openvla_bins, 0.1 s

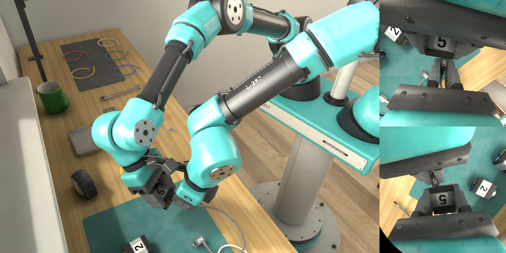R -64 158 725, 47 78 41, -39 60 -70, 44. L -15 169 724, -34 61 72, 38 -61 70, 15. Camera 1493, 0 -75 -66

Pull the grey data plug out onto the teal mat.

128 128 128 128 128 128 92 132 129 127 128 128 128 0
